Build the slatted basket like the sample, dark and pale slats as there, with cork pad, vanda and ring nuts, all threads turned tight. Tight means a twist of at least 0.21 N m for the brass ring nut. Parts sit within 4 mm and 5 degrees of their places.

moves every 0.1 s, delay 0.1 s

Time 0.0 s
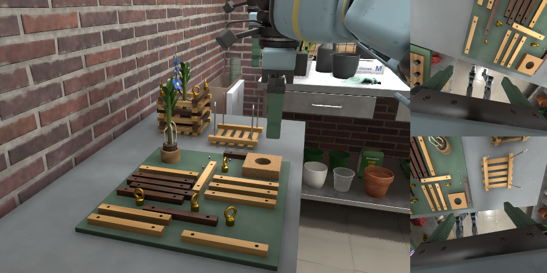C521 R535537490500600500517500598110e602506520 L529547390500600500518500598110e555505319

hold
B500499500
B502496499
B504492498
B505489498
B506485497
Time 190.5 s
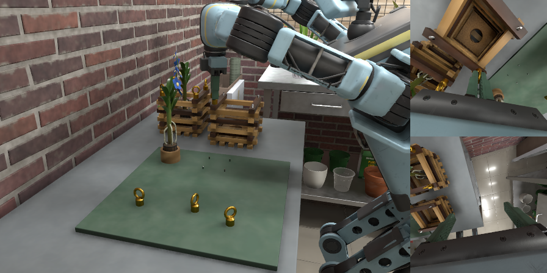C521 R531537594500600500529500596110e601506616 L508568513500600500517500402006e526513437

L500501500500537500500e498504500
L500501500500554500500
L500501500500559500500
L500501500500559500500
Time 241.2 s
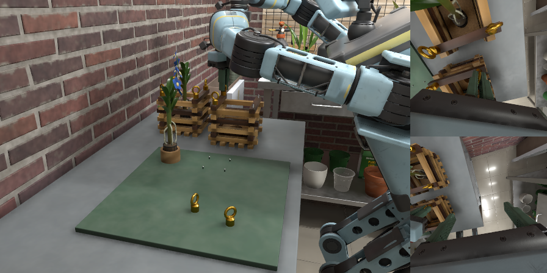C521 R532537594500600500529500596110e601506616 L516569541499600501574500567006e528528466

L500512499499499499500
L500511499499496499500
L500507499
L500504499499498499521
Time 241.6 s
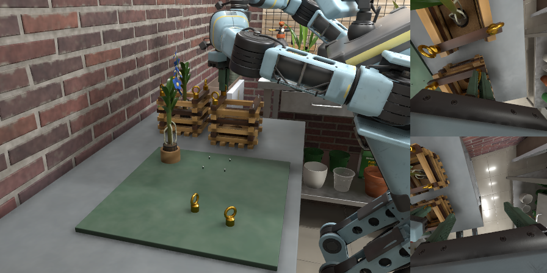C521 R532537594500600500529500596110e601506616 L516569541499600501572500569006e528528466

L500503499
hold
hold
L501497500
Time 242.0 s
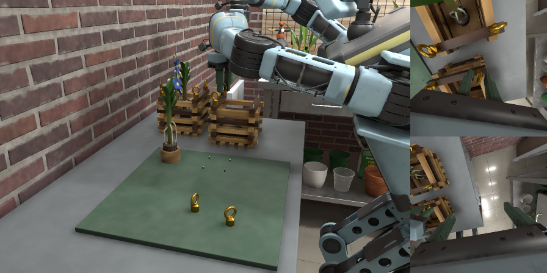C521 R531537594500600500529500596110e601506615 L516570541500600500571500570027e528528466

L500489500
L501480498500499500500
L505476484500494500500e498483485
L510477467500489500503
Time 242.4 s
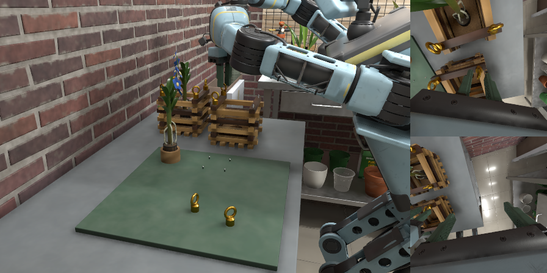C521 R531537594500600500529500596110e601506615 L517564540500600500570500571027e529526466

L514485453500484500500
L516494445500481500500
L514499442500480500500
L511500441499479499500
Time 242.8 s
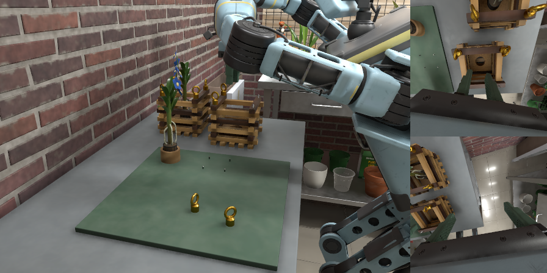C521 R531537594500600500529500596110e601506616 L523558519499600501550500587030e524521446

L505503440499478499500e499502441
L498507440500478499500e504502440
L491511441500478499500
L485513442500479500500
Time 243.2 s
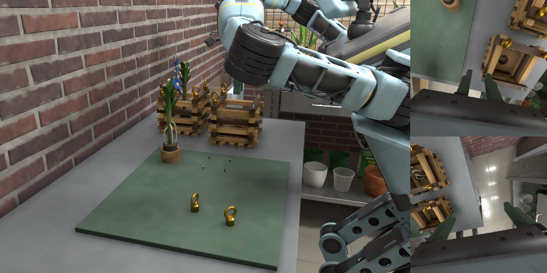C521 R531537594500600500529500596110e601506616 L524560493500600501519499598030e523521421

L480515444499480500500
L478515445499480499500
L478515445500479499500e520512453
L478515446500480500500
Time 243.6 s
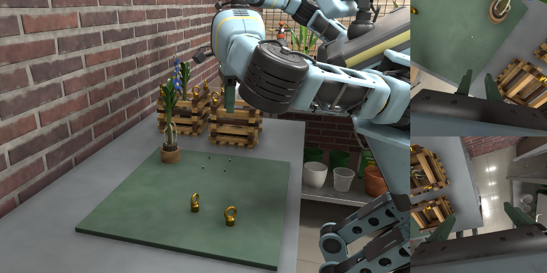C521 R531537594500600500529500596110e601506616 L516565471500600500492500600030e529528397

L479515446499480500500
L479516446499480500500
L478515447500480500500
L478515446500480500500
